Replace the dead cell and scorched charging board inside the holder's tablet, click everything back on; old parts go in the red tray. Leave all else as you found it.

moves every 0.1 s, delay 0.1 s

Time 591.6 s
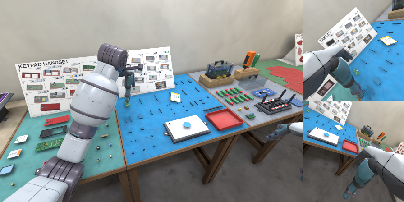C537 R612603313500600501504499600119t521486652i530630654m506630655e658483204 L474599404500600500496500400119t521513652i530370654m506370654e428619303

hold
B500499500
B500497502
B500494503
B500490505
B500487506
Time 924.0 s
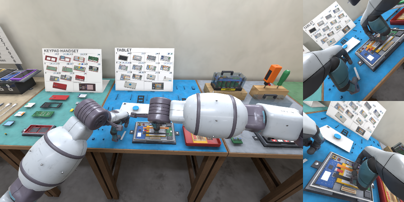C537 R509635371499600501519500598000t524545633i528569635m509555581e615568308 L466633364501600503469503405034t523480638i523404640m509446592e387632264

Ri499505500
Rt500498500i499505500
hold
Ri500502501
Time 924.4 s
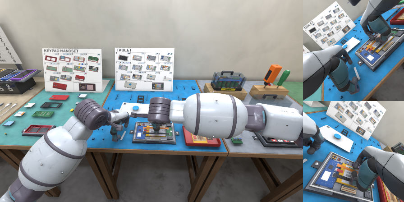C537 R509635371499600501519500598002t524542633i527574634m509555581e615569308 L466633364501600503469503405034t523480638i523404640m509446592e387632264

R500498500
R500496500
Rm500500502
Rm500499507
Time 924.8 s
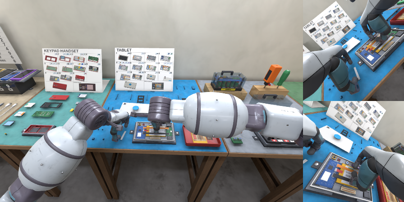C537 R509634371499600501519500598002t524542633i527575635m509555581e615568308 L466633364501600503469503405034t523480638i523404640m509446592e387632264

R500500500m500499509
Rt500499500m500500507
Rm500500505
R500499500502500502500
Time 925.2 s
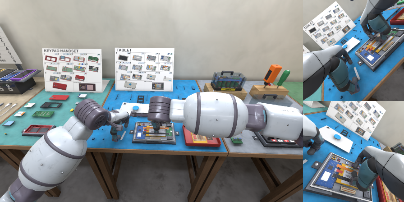C537 R509634371499600501519500598002t524542633i527575635m509554590e615568308 L466633364501600503469503405034t523480638i523404640m509446592e387632264

R500498500505499503500t500501500i499498500m500500502e506499496
R500499499t500505500i500495500
R500499500502500501500
Ri500495500m500500501
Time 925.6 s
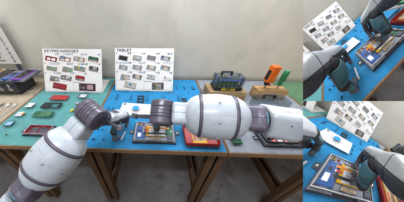C537 R509633371496600505518495598000t524545633i527571635m509554592e616568307 L466634364501600503469503405034t523480638i523404640m509446592e387632264

Rt500503500i500495500
Ri500495500
Rt500503501
R500502500t500503501i500498500
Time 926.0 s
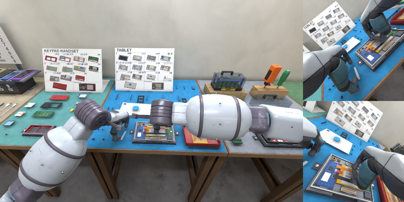C537 R509633371496600506519495598000t524547633i528566636m509554593e617568307 L466634364501600503469503405034t523480638i523404640m509446592e387632263

R500504500t500504500
R500506500t501501499i501497499m500500499
R500507500t501501498m500500497
R500508499m500499496
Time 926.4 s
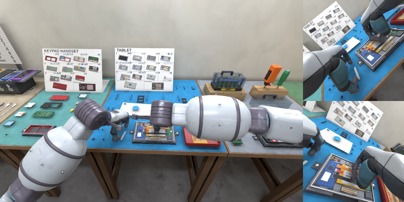C537 R509634371496600506519495598000t524549633i528566635m509554593e617569307 L466634364501600503469503405034t523480638i523404640m509446592e387632264

R500510499t500503498i500496498m500500496
R500511499m500500496
R500513499m500500496
R500513499m500500496
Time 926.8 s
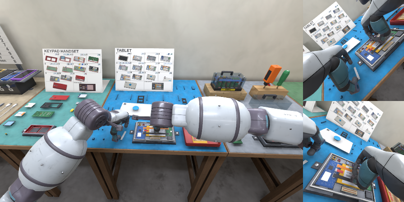C537 R509635372495600506519495598000t524549631i528565634m509554587e617570307 L466634364501600503469503405034t523480638i523404640m509446592e387632264

R500512499t501503500m500500496
R500507499m500500496
R500502499
R500497499m500501498e501495501
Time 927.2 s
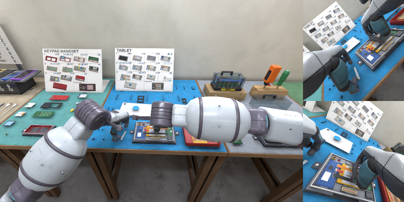C537 R509635371495600506519495598000t524549632i528565634m509554582e617570307 L466634364501600503469503405034t523480638i523404640m509446592e387632264

R500493499e500493502
R500489500m500501499e500493502
R500489500e500494501
R500493500
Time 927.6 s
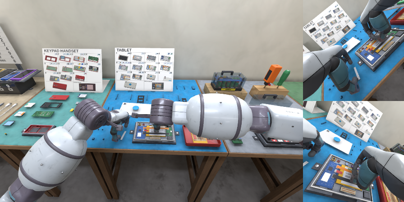C537 R509632371496600506519495598000t524549633i528565635m509555581e617568307 L466633364501600503469503405034t523480638i523404640m509446592e387632264

hold
hold
hold
R505495507t500501500i500499500
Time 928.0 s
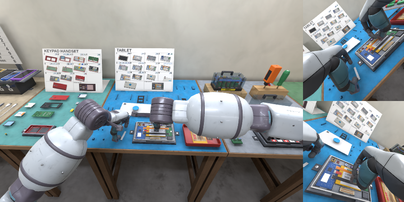C537 R509631371496600506519495598000t524549633i528565635m509555581e617567307 L466634364501600503469503405034t523480638i523404640m509446592e387632263

R512490516t500494502i499506502m500500503
R522492529499499500500t499483505i497521505
R529497537499499499500t499476506i496527505m500499511e511490495
R533499542499499499500t499477505i497524503e511490495
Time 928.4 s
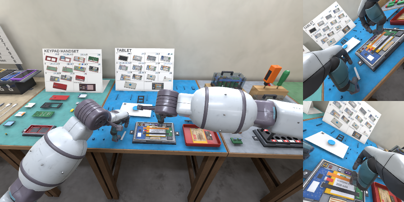C537 R517628382497600504518496598013t523535637i525582640m509555585e620564306 L466634364501600503469503405034t523480638i523404640m509446592e387632264

R532499543t500486502m500500507e509492496
R532500543500499500500m500501503e506496497
R533500542500499499500e504496498
R533500542500499499500e503494499
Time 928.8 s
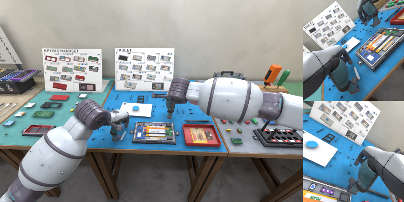C537 R529628397498600503516497599034t523521639i524595640m509555592e622562305 L466634364501600503469503405034t523480638i523404640m509446592e387632263

R533500543501499499500e500495501
R533500543501499499500e498497502
R532500542500499499500e495497504
R532500542500499499500e493498505
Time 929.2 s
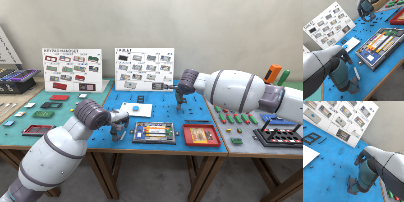C537 R543628415499600503515498599034t523521639i524595640m509555593e622559305 L466634364500600503469503405034t523480638i523404640m509446592e387632264

R531501541e491499506
R527502535501499499500
R521505527
R512512516
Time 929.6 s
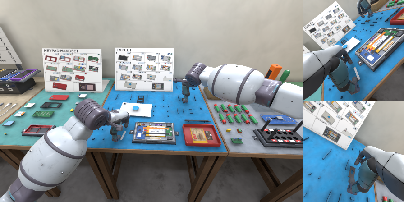C537 R557629432500600502513498599034t523521639i524595640m509555593e617559309 L466633364500600503469503405034t523480638i523404640m509446592e387632264

R504518506
R500514501
hold
hold
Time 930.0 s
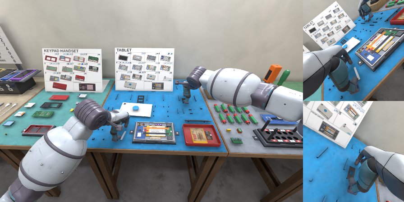C537 R558634433500600502513498599034t523521639i524595640m509555593e616562309 L466633364500600503469503405034t523480638i523404640m509446592e387632263

hold
R501505500
R502509500
R501511499
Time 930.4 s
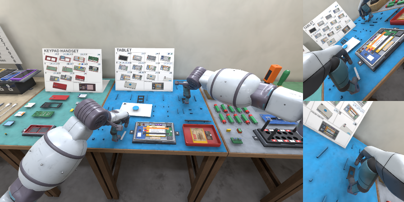C537 R558635434501600503513497599034t523521639i524595640m509555593e616563309 L466633364501600503469503405034t523480638i523404640m509446592e387632264

R500508500t500502496i500499497
R500506500t500502499i500499500
Rt500505499i500496500m500499498
Rt501507499i501493499m500499496
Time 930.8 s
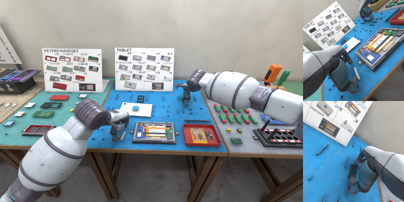C537 R558638434500600503513497599032t523522637i524594640m509555593e615564309 L466633364501600503469503405034t523480638i523404640m509446592e387632264

R500502500t501508498i501492497
R500503500t501504499i501497499m500500496
Rt500501500i500501500m500500496e500497500
Rm500500496
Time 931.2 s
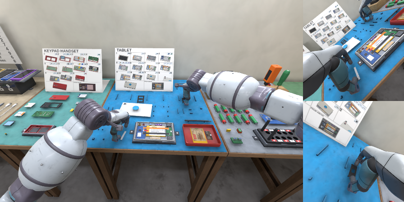C537 R558638434500600503513497599026t524526636i524591638m509554587e615564309 L466634364501600503469503405034t523480638i523404640m509446592e387632264

Rt500500499i500500499
R500503500
R500502500
R500501500i500499499
R500500500t501503497i501497497
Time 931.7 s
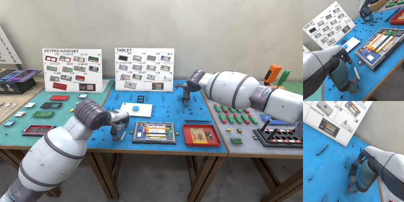C537 R558638434500600503513497599026t524526635i524591637m509554585e615563309 L466634364501600503469503405034t523480638i523404640m509446592e387632264

R500499500
R500498500
R500497500t500505499i500496499
R500497500
